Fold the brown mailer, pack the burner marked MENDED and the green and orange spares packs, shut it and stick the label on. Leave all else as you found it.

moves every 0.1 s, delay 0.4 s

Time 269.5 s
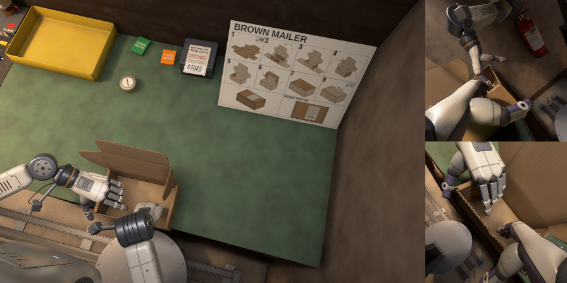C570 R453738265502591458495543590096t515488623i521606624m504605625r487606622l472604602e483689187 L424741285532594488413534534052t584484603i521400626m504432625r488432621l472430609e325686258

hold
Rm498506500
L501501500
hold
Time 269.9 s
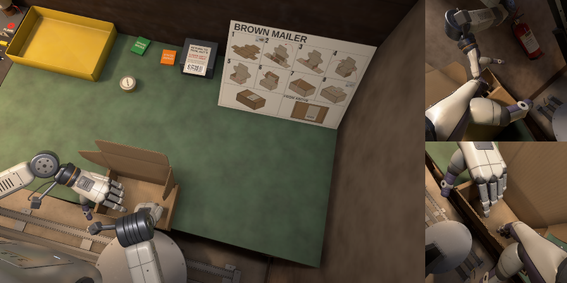C570 R453738265502591458495543590096t515488623i521606624m504605626r487606622l472604602e483689187 L424740285531594487414534537052t584484603i521400626m504432625r488432621l472430609e325686259

L501501500
Rm498506500
hold
hold
Rm498507500
hold
hold
hold
hold
Rm498507500
hold
hold
Rm498508500
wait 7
Rm498509500
hold
hold
hold
hold
hold
hold
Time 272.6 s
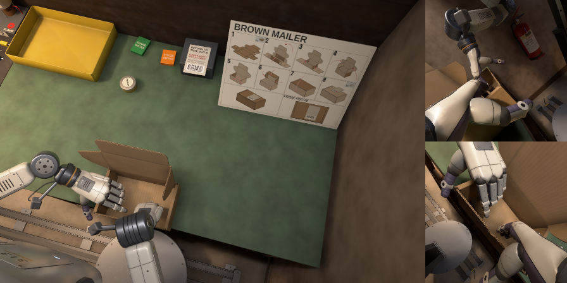C570 R453738265502591458495542590096t515488623i521606624m504606625r487606622l472604602e483689186 L424741285531594487414534537052t584484603i521400626m504432625r488432621l472430609e325686258

hold
hold
hold
Rm498510500
hold
hold
hold
hold
Rm498510499
hold
hold
hold
hold
Rm498511498
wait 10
Rm498510500
hold
hold
hold
hold
hold
hold
hold
Rm498511499
hold
hold
hold
hold
hold
hold
hold
hold
Rm498511498
hold
hold
hold
hold
hold
hold
Rm498511500
hold
hold
R502499498495500500500m498511499 L500483497
R503488500496499500500e506504509 L499465494
R502479502504499500500e512498500 L496459494500499500500
R501474500512499501500m501496500e513490484 L490462496500497501500
R501479495517498502500m502490501 L477473500500493503500
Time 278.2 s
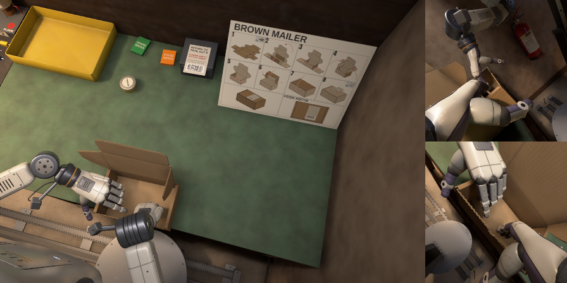C570 R453738264502590457495543590096t515488623i521606624m504607626r487606622l472604602e483689186 L424740285531594486414534537052t584484603i521400626m504432625r488432621l472430609e325686258

R502486493518497502500 L465484503500488504500
R503490493518496502500 L457491508501485505500
R504492494518495502500m500498500 L455493510501485506500
R504493494519495502500e531467473 L454493511501484507500
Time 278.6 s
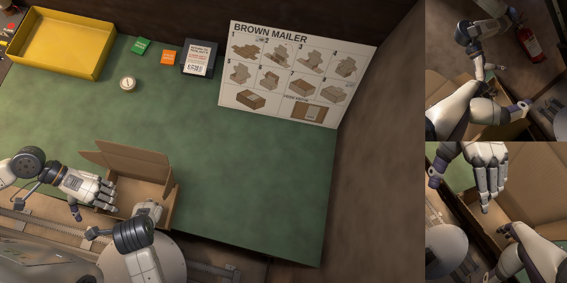C570 R454729265502594467493533594096t515488623i521606624m503614625r487606622l472604602e487688184 L421724283531594488412533534052t584484603i521400626m504432625r488432621l472430609e318682258

R506493494518496502500e531466476 L454493511501484507500e466456485
R513492492514494504500e536465483 L454493511501484506500e469453487
R523491491509492506500e548462493 L456494510501484506500e474452490
R535490491503491507500e569454509 L465496511501484505500e482463489
